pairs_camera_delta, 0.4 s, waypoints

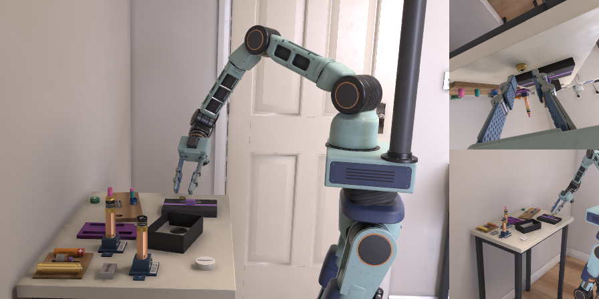R -125 114 1653, -17 76 -63, 98 7 -18, 34. Base. Camera 498, 3 -98 -21

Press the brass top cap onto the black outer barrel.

position x=+0 y=-3 z=-6 rotation rx=+25.1 ry=+1.9 rz=-4.7 grip=-3 | base forward=+1 left=+0 turn_left=+0.0
